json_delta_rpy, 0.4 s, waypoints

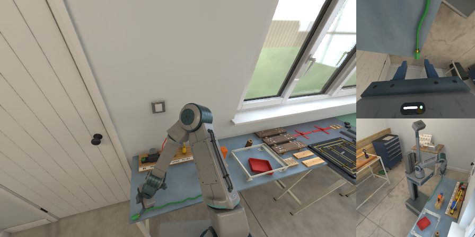R 268 335 86, -19 42 -88, -88 -48 -4, 46. Base. Camera 11 147 845, 81 -4 -59, -5 -100 0

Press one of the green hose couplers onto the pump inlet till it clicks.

{"arm": {"position": {"x": -7.7, "y": 0.5, "z": -12.4}, "rotation": {"roll": 2.2, "pitch": 3.3, "yaw": -2.2}}}
